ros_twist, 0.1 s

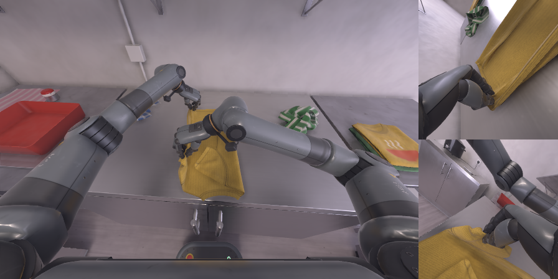R 408 85 92, -2 27 -96, -4 96 27, 0, tips 15 39 124, 24 52 125, 6 52 126, -13 48 121. L 749 88 37, 30 8 -95, -6 100 6, 0, tips 15 -37 124, 24 -52 125, 6 -52 127, -13 -48 121. Base. Head 0 49. Camera 129 0 485, 66 0 -75, 0 -100 0

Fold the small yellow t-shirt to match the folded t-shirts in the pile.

right_twist: {linear: {x: 0.004, y: -0.099, z: 0.018}, angular: {x: 0.20, y: -0.02, z: 0.00}}
right_gripper: {position: 0.000}
right_thumb: {thumb_x: 0.000, thumb_y: 0.000, thumb_z: 0.000}
right_index: {index_x: 0.000, index_y: 0.000, index_z: 0.000}
right_middle: {middle_x: 0.000, middle_y: 0.000, middle_z: 0.000}
right_ring: {ring_x: 0.000, ring_y: 0.000, ring_z: 0.000}
left_twist: {linear: {x: 0.000, y: -0.014, z: 0.002}, angular: {x: 0.23, y: -0.01, z: 0.00}}
left_gripper: {position: 0.000}
left_thumb: {thumb_x: 0.000, thumb_y: 0.000, thumb_z: 0.000}
left_index: {index_x: 0.000, index_y: 0.000, index_z: 0.000}
left_middle: {middle_x: 0.000, middle_y: 0.000, middle_z: 0.000}
left_ring: {ring_x: 0.000, ring_y: 0.000, ring_z: 0.000}
cmd_vel: {linear: {x: 0.000, y: 0.000}, angular: {z: 0.00}}
head: {pan: 0.00, tilt: 0.00}
